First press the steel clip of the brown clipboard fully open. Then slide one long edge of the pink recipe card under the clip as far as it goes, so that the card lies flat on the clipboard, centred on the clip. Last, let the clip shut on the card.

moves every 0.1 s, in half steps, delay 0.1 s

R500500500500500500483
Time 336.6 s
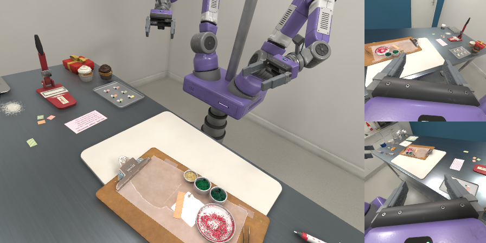C537 R484560479504544410400504498094e542503566 L565564402411533468467502594094e627501480

R493504491502502500500 L492500497500500498500
R480510476504506498466 L479502494502498496500
R464520454506512499500 L459502488503498494500
R450530435508516499463 L442504482503498492500
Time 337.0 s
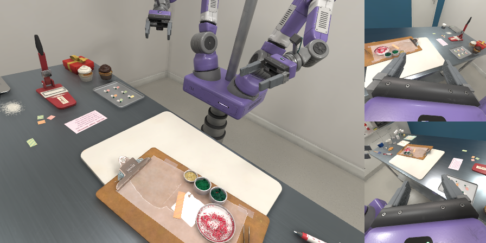C537 R480562474500547412400504503066e536502563 L560565401412536468466502594094e627500479

R441534426508516499500 L434504479505496492500
R439536423508516499475 L430506479505496492500
R439536423508516499500 L430506481503496492500
R441536424510518499480 L432508481503496492500
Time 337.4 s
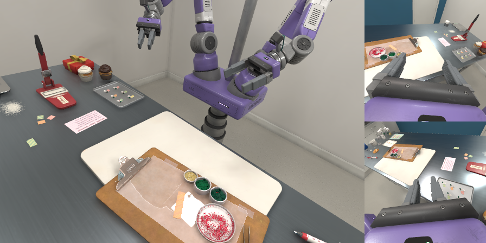C537 R469569459492552415401505513026e523502556 L547566397415541467465501594094e626500472

R441538424510518499500 L432510481505496492500
R441540424508518499488 L432510479505496492500
R439540423508518499500 L432512479503496492500
R441540426508518499500 L434516481503496490500
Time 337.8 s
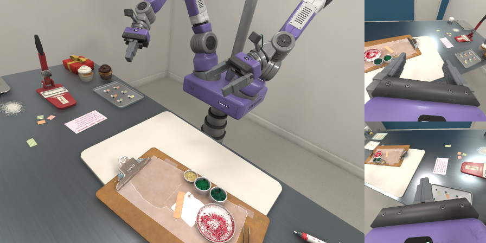C537 R456578443482558421404505526000e507504543 L531568392419547466462500593094e623501461

R443542426508516499500 L434518481503496490500
R443546426510516499500 L434520479503496492500
R443548428510518499500 L436526479505496492500
R445550430508518499500 L438528480505496492500
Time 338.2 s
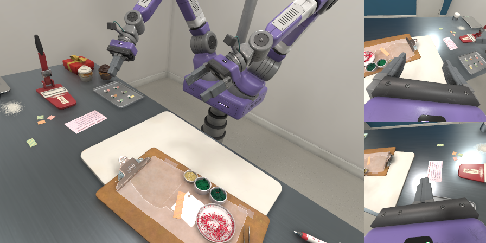C537 R444588426474564428407504538000e497510524 L516573388423554466459501591094e617504447

R445554432508518499500 L442532482503496492500e462528438
R446560434510518499500 L443538484503496492500
R454562441510516499500 L453544483505496492500
R461562452508516499500 L461544488505496492500
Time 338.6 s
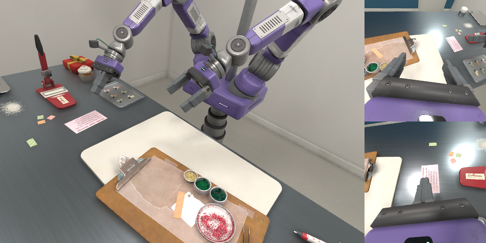C537 R433601412466569437413503549000e496520499 L504581384428559465457500590094e608510433

R469552467508516501500 L473538491503496492500
R482538480506514501500 L482528496503498494500
R491522489504508500500 L492518497
L498506500500500498500
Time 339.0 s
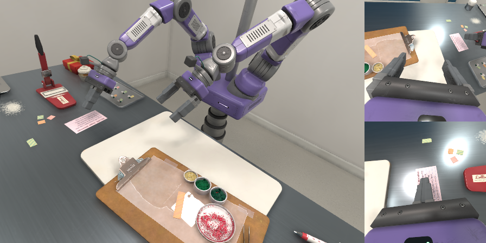C537 R427611405460573444419500558000e499531482 L498589382431564465455500589094e600515426

hold
hold
R500504500
R500520500
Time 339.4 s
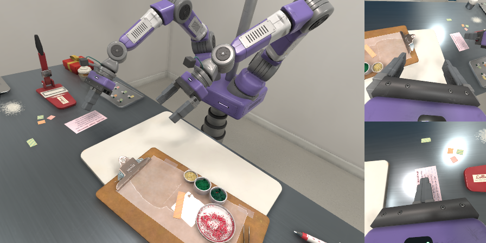C537 R427611405460573445419500558000e500532481 L498589382432564465455500589094e600515425

R500534502500502500500
R498536504
R500530502
R500526502
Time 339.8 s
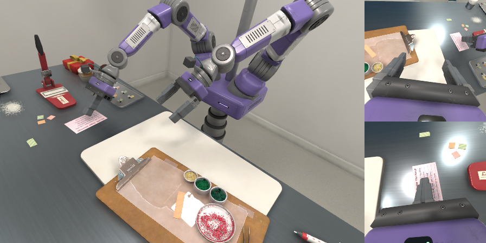C537 R427619405460573445419500559000e496535481 L498589382432564465455500589094e600515425

R500520500
R500514500
R502510498
R511508493500506500500
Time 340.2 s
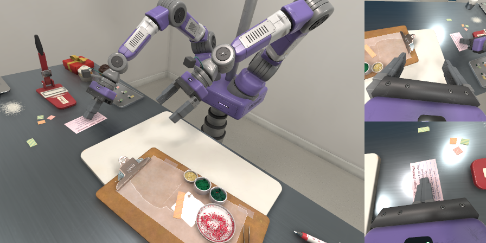C537 R427622405459573445419500559000e495537481 L498589382432564465455500589094e600515425

R522508484500512498500
R537508474502516498500 L500502498
R549508469502522498500
R565508472500524498500
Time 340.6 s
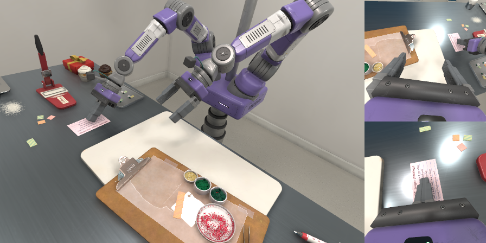C537 R432622402454573449426500567000e502537475 L498589382432564465455500589094e600515425

R574508485500524498500
R573508509502524500500
R571508531502522500500e609502477
R564508547502520498500e595494492
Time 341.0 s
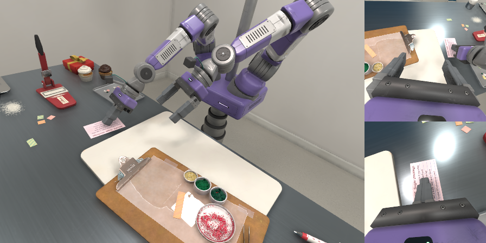C537 R447622401446572458438500579000e525539465 L498589382432564465455500589094e600515425

R557508554500518498500e578488502
R554508558500512498500
R552510560
R547508555
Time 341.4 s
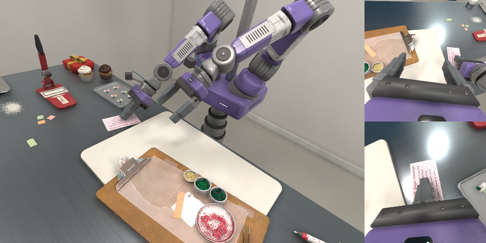C537 R459622412442572463447501585000e540533467 L498589382432564465455500589094e600515425

R538508544
R529508529
R520504522 L500500500
R506488517502496498500 L487504511505498492500
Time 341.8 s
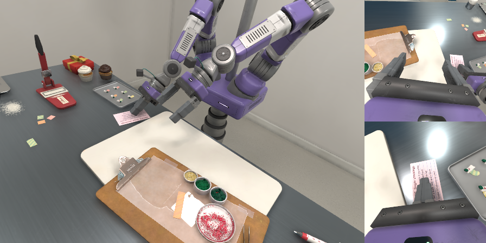C537 R467622420442572463447501585000e531521477 L498589382432564465455500589094e600515425

R491468511500492500500 L475510528510496483500
R468444519498488504500 L461516548515496475500
R448430533498488504500 L450522561517496470500
R435434542498486504500 L443526571517496468500
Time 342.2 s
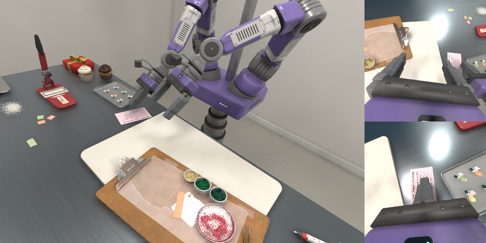C537 R463613424443571459441500581000e527515485 L492592390442576470452499588094e595517424

R429442545496486504500 L443528571519494468500
R425448549496486504500 L445532569519494468500
R424452551496486504500 L447536567517494470500
R422456550498486504500 L449542565517494470500
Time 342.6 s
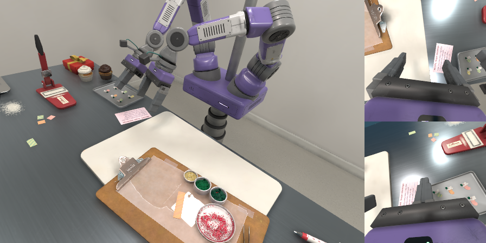C537 R447600434446569451433500574000e513508503 L479598405464591480449498586094e576525422

R422460550498486504500 L454548562519494468500
R429464547496484504500 L460552552519494468500
R437470542496486504500 L469552543517494470500
R450476533496488504500 L481542530515496475500
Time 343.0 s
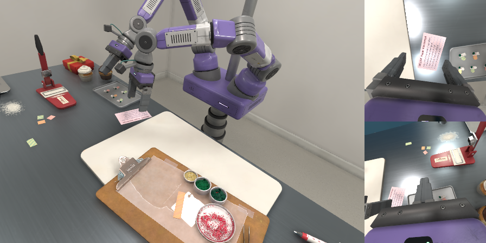C537 R429591446451566443424500566000e499509524 L469610419491599494444499583094e549543428

R468484521498490502500 L490530517512498481500
R483492510 L497516506505498488500
L500506502
hold
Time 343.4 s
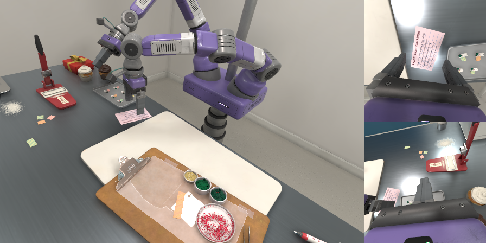C537 R425589448453565440422500562000e495510530 L468614421501600500443501582094e541551432

hold
R500500500
hold
L500508498
L500524498500502500500
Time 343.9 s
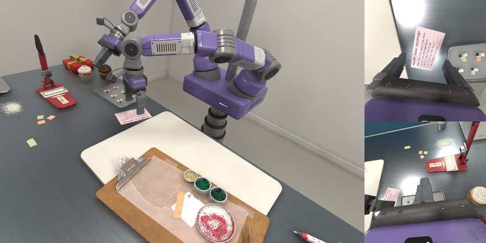C537 R425589448453565440422500562000e495510530 L468614421500600499443501582094e542551432

L500534498500504500500
L498532496500506500500
L500526498
L500522500500504500500
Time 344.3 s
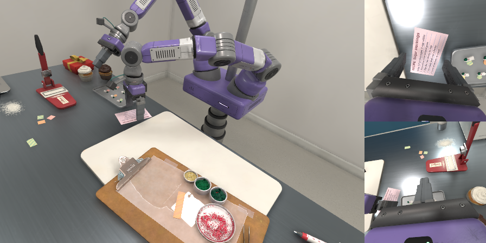C537 R425589448453565440422500562000e495510530 L468621420500600500446501584094e541553431

L500516500
L500512500
L500508500
hold
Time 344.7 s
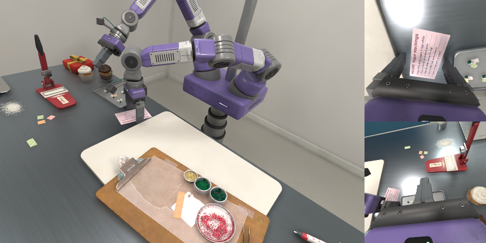C537 R425589448453565440422500562000e495510530 L468624421500600500447501585094e541555430

hold
L500504500500500500468
hold
hold
hold
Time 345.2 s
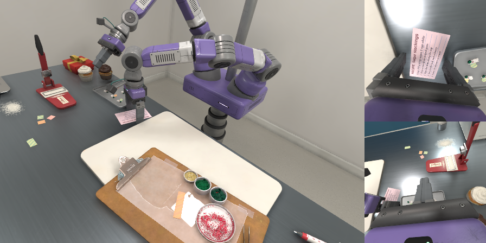C537 R425589448453565440422500562000e495510530 L468624421500600500447500585094e541555430

hold
hold
hold
hold
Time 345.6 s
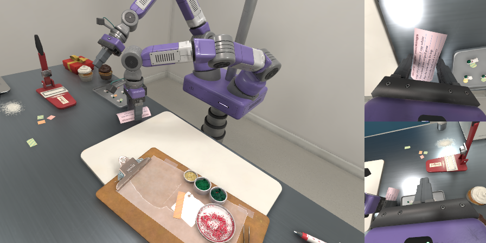C537 R425589449453565440422500562000e495510530 L468624421500600500447500585062e541555430

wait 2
L500502498
L500496498
L500488498
L500474500
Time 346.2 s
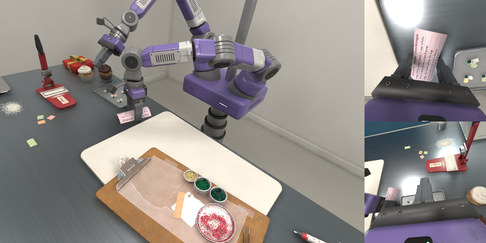C537 R425589448453565440422500562000e495510530 L468624420500600500447500585062e541555430

L500464502
L500458500
L498458500
L498474502
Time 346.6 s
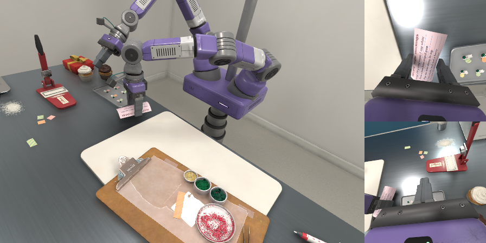C537 R425589448453565440422500562000e495510530 L468617420500600500447500585062e542552431

L500490502
hold
hold
R503498486500498500500 L503490488498496502500
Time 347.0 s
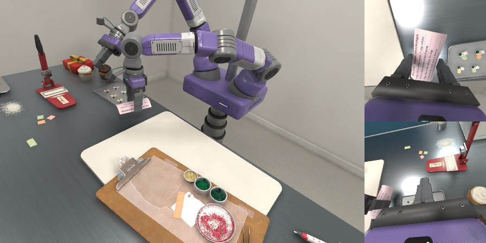C537 R425589448453565440422500562000e495510530 L468613421500600500447500585062e542551432

R509496467500496500500 L506476477495492506500
R518494444502494500500 L512464459493488509500
R521494428502492500500 L520458444491488509500
R524494422502492500500 L526458424489486509500
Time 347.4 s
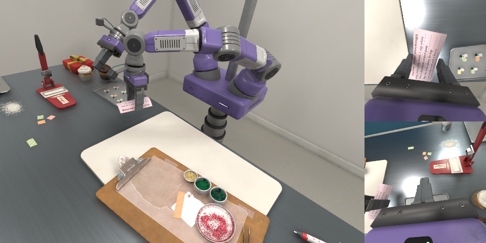C537 R427588439455565439419500559000e497511521 L470607414495600495441501581062e547545428

R526496424502492498500 L529462414489486509500
R528498422500492498500 L531468409491486511500
R528500422500494500500 L532474405491486511500
R530502425502494500500 L534482403489486509500
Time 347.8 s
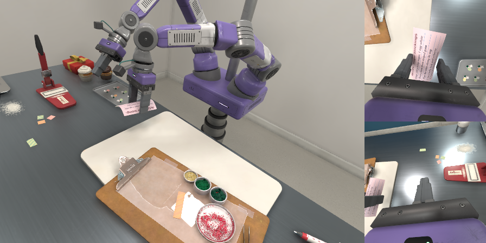C537 R432587424459566437416500555000e499512511 L475600398490599488434502575062e554541424

R532502423502492500500 L534488403489486509500
R534504425502492498500 L534494403489488511500
R534506425500492498500 L534498403489488511500
R536508425500492500500e511526453 L534506403491486509500
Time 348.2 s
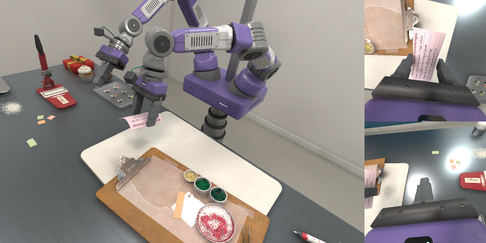C537 R439588408463567436413500550000e503515498 L483597376484596479426503568062e561541418

R536510427502492500500e513528451 L532512403491486509500
R536510427502492500500 L532518407489486511500
R538510427500492500500 L531524415489486511500
R540510428500494498500 L525532428491488509500
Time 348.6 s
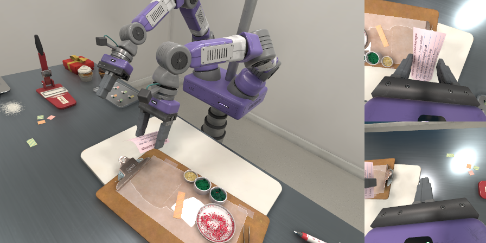C537 R447590391467568435410499545000e507522487 L490600355480593470419502559062e566545413

R537512429500494498500 L520536438491490507500
R535512435502492500500 L515540451493492505500
R530512445502492500500 L511540467
R522508458500494500500 L508538481
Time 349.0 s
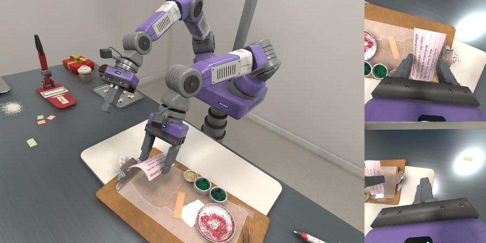C537 R456593375472569434408500539000e511532474 L495609341477590463415500552062e568552408

R515506471500494500500 L505532488
R509502487 L503526494
L500518498500500500524
L500512500
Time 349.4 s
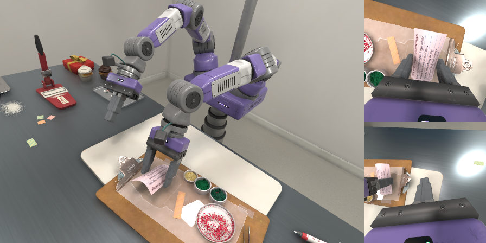C537 R459594369474570433407500536000e512535472 L497615338477590462415500552062e568555407

L500508500
L500506502
L498506502
L500506500
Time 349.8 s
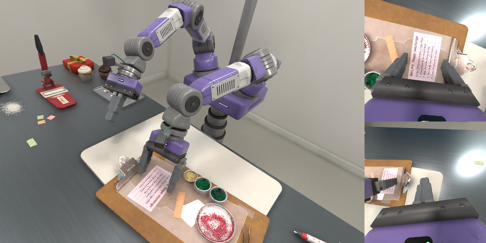C537 R459594369474569433407500536000e512535472 L497617338477590462415500552086e568556407

hold
L500502500
hold
hold
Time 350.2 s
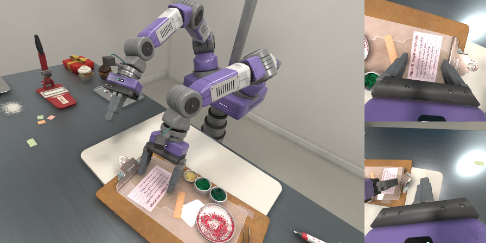C537 R459594369474569433407500536000e512535472 L497618338477590462415500552086e568556407

hold
hold
hold
hold
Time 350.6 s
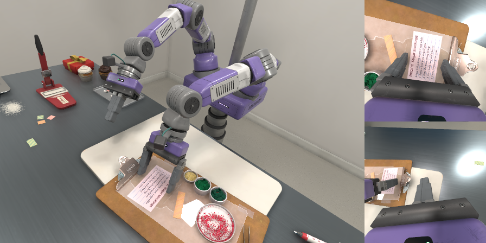C537 R459594369474569433407500536000e512535472 L496618338477590462415500552086e568556407

hold
hold
hold
hold
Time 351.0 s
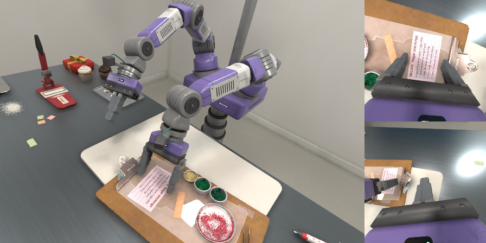C537 R459594370474569433407500536000e512535472 L496618338477590462415500552086e568556407

hold
hold
hold
hold
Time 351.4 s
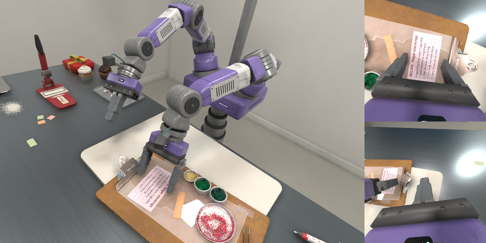C537 R459594369474569433407500536000e512535472 L496618338477590462415500552086e568556407

hold
hold
hold
R505502486498500500500 L500494500
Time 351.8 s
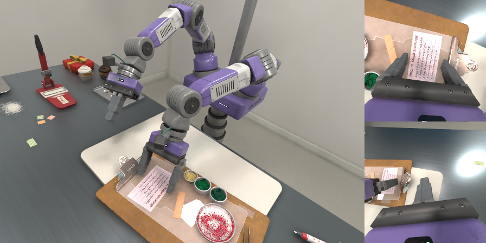C537 R459594370474569433407500536000e512535472 L496618338477590462415500552086e568556407

R515506473 L500486498498502500460
R524512458496500502500 L498482498496506504460
R530516447494500503500 L498484498491510507460
R532524443494500503500 L501482494489512511500
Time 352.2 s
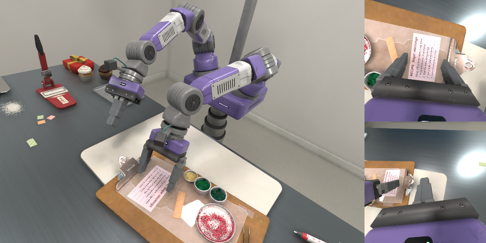C537 R462595364474568432407500536000e513539468 L496615338475589462416500554086e569554407

R532530447494500501500 L501484492489512511500e530472497
R524536458492500501500 L501486490489512509460
R515538469492500503500 L501488490487512509460
R508534483e514532485 L503496488489512511460
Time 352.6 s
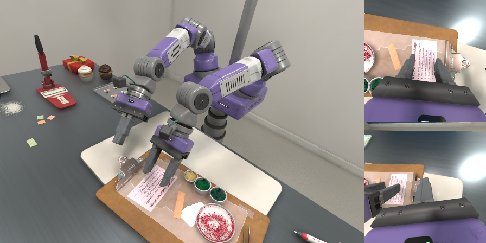C537 R469601353473564428407500536000e516551462 L496612337465583457421499562045e575549406

R505526492496500502500 L505504488489512511460
R502522496 L503508488489512509460
R498522500 L501508492489512509468
R496524502 L499512494489510509500
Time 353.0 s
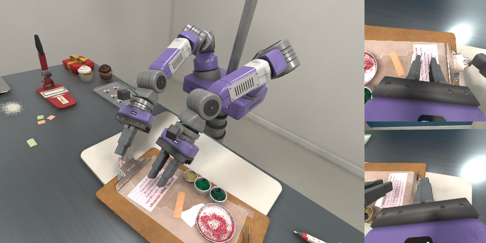C537 R470608350472562426407500536000e518555460 L497612334455576453427499568017e581547405

R496522504 L501514494491508507500
R493530507 L500516498
R491536507 L500518498
R491538507 L498516498500500500500
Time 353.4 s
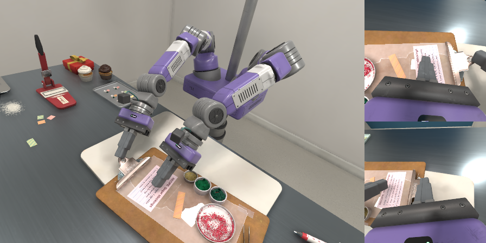C537 R469611351472560425407500536000e517557460 L497615333449571451431500573000e584548404

R493538505 L500512498
R498534504 L498508498
L498508498
hold
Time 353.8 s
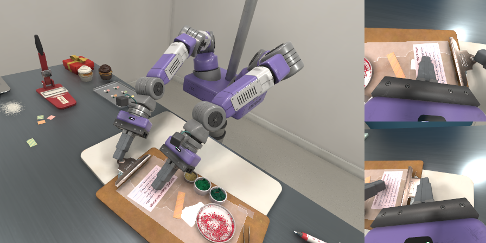C537 R468613351471559425407500536000e516557460 L497617333449571451431500573000e583549403

hold
hold
hold
hold
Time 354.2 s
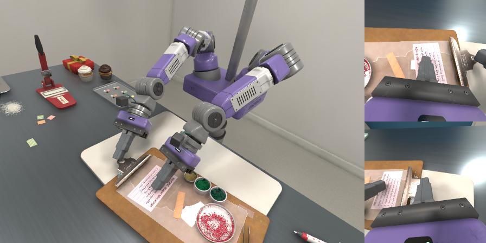C537 R468613351471559425407500536000e516557460 L497617333449571451431500573000e583549403

hold
hold
hold
hold
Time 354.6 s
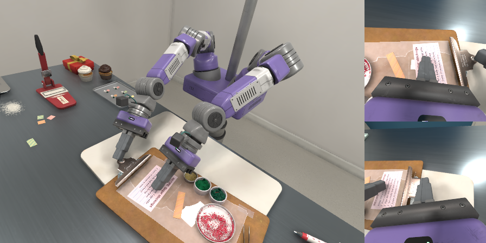C537 R468613351471559425407500536000e516557460 L497617333449571451431500573000e583549403

hold
hold
hold
hold
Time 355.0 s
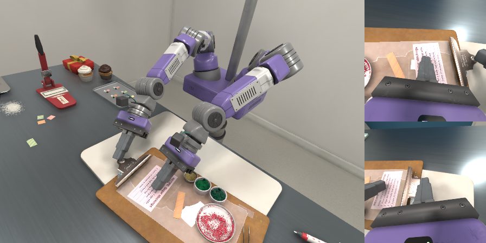C537 R468613351471559425407500536000e516557460 L497617333449571451431500573000e583549403

hold
hold
hold
hold
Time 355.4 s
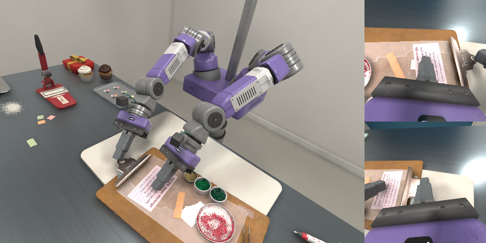C537 R468613351471559425407500536000e516557460 L497617333449571451431500573000e583549403

hold
hold
hold
hold
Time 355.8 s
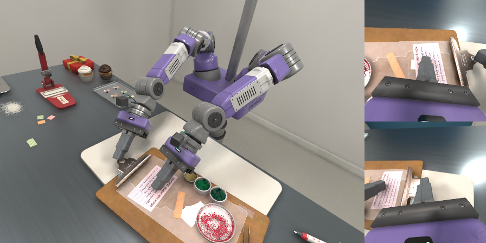C537 R468613351471559425407500536000e516557460 L497617333449571451431500573000e583549403

hold
hold
hold
hold
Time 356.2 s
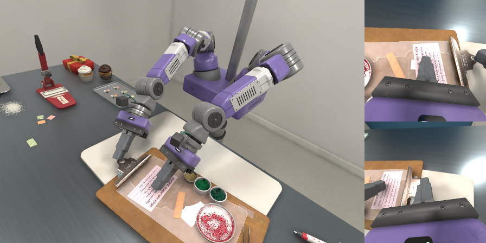C537 R468613351471559425407500536000e516557460 L497617333449571451431500573000e583549403

hold
hold
hold
hold
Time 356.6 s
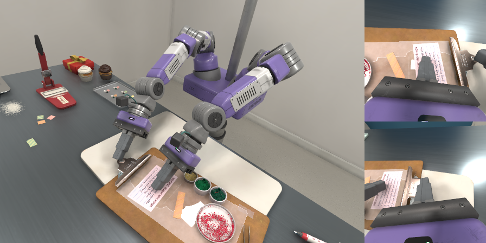C537 R468613351471559425407500536000e516557460 L497617333449571451431500573000e583549403

hold
hold
hold
hold
